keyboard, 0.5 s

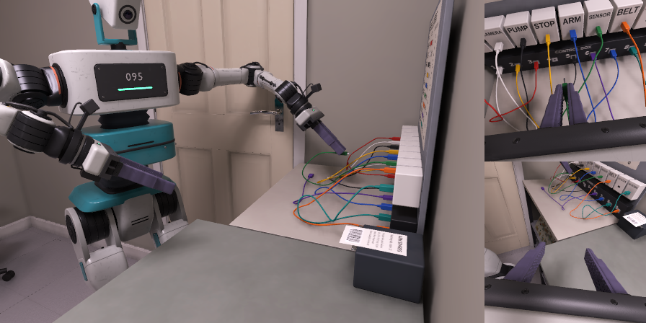R -189 227 660, 72 54 43, 51 0 -86, 80. L 306 251 980, 63 70 -33, -46 0 -89, 10. Base. Camera 1193, -1 27 96, 100 4 0

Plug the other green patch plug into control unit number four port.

L> d41 f14 s18 x10
